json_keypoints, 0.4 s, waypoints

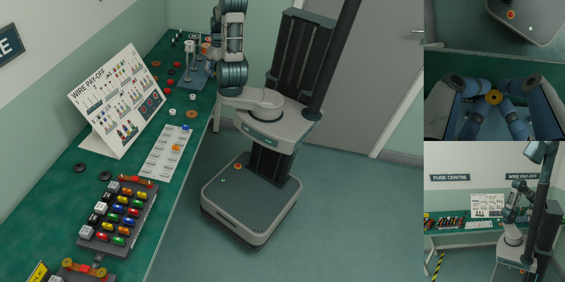R -63 -383 41, 0 0 -100, 97 -24 0, 20, tips 0 -20 157, 19 0 157, 0 19 157, -20 0 157. Base. Camera 1018 439 869, -57 -43 -70, -64 77 5
{"arm": {"points": [-63.3, -382.9, 161.4, -82.8, -378.1, 41.3, -43.5, -387.6, 41.4], "thumb": [0.0, -20.1, 156.8], "index": [19.1, 0.0, 157.0], "middle": [0.0, 19.3, 157.2], "ring": [-20.3, 0.0, 156.8]}, "base": [0.0, 0.0, 0.000]}

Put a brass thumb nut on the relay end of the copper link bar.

{"arm": {"points": [43.4, -353.6, 181.3, 31.2, -355.5, 61.3, 55.5, -352.0, 61.3], "thumb": [0.0, -5.0, 148.6], "index": [-4.4, 0.0, 143.6], "middle": [0.0, -4.7, 142.8], "ring": [3.6, 0.0, 143.5]}}
